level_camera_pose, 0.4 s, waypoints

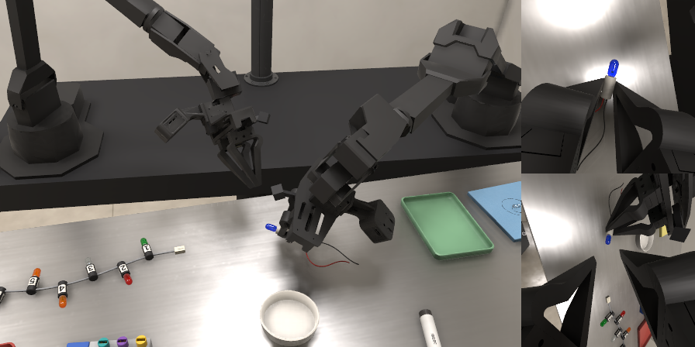R -10 475 596, 35 74 -57, 30 -67 -68, 30. L 46 533 543, -38 89 26, 31 -14 94, 12. Camera 559, 1 61 79, 100 -1 0
R497619399535574443530433432030 L511633386462589526531486594012

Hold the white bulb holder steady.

R499618399538575446529435430030 L511632387459586531529480594002
